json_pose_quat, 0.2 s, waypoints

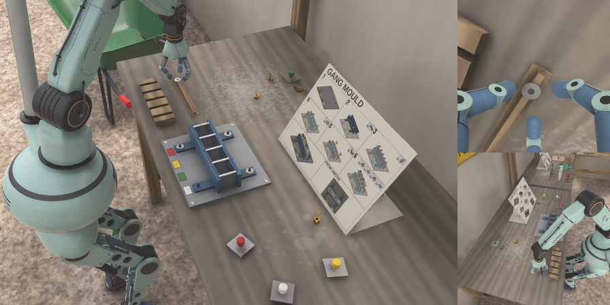R 422 258 40, 0 0 -100, 99 -11 0, 46, tips 0 -31 146, 26 16 146, -27 15 146. Base. Camera -124 -1120 1076, 35 62 -70, 87 -49 0
{"arm": {"position": [0.422, 0.258, 0.040], "rotation": [0.000, -0.746, -0.666, 0.003], "gripper": 0.046, "thumb": [0.000, -0.031, 0.146], "index": [0.026, 0.016, 0.146], "middle": [-0.027, 0.015, 0.146]}, "base": [0.000, 0.000, 0.000]}

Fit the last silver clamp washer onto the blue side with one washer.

{"arm": {"position": [0.423, 0.258, 0.020], "rotation": [-0.003, -0.743, -0.669, 0.003], "gripper": 0.045, "index": [0.027, 0.016, 0.146], "middle": [-0.026, 0.015, 0.146]}}
